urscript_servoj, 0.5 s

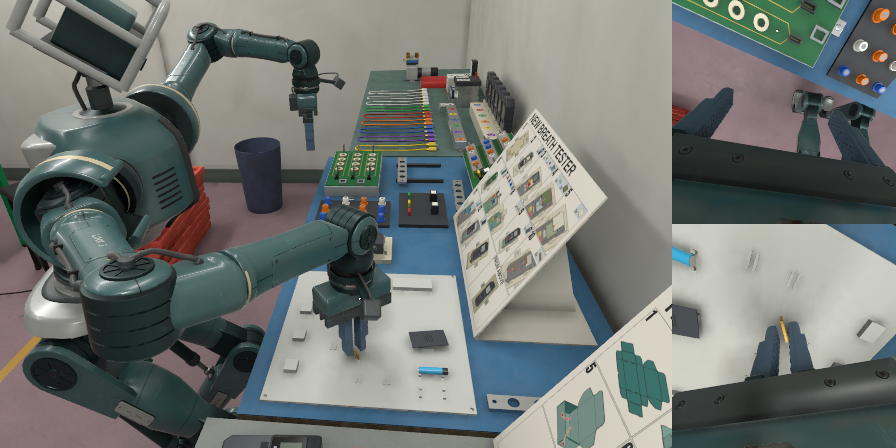R joints 102 61 -108 107 -86 82 -72, 441 -298 22, 0 0 -100, -90 -44 0, 12. L joints -26 117 34 112 114 -86 35, 387 343 145, 0 0 -100, 0 -100 0, 110. Torso joints 270. Base. Camera 404 -881 567, 3 87 -49, 100 -6 -5
servoj([1.7883, 1.0646, -1.8776, 1.8588, -1.5020, 1.4324, -1.2520]) # right
rq_move(226) # right
servoj([-0.4590, 2.0419, 0.5970, 1.9587, 1.9919, -1.4928, 0.6139]) # left
rq_move(0) # left
set_torso([0.270])
set_base([0.000, 0.000, 0.0000])

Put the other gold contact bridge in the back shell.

servoj([1.7818, 1.0646, -1.8791, 1.8585, -1.5065, 1.4259, -1.2523]) # right
rq_move(254) # right
set_base([0.000, 0.000, 0.0003])
